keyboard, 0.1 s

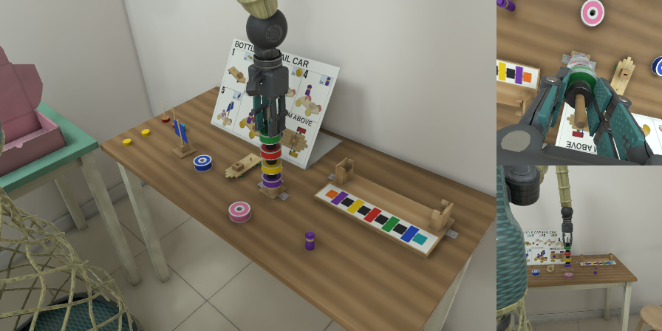R 16 503 823, -1 100 -1, -68 0 73, 33. Camera 721, -5 61 79, 100 7 0

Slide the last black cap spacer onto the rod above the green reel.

> z15
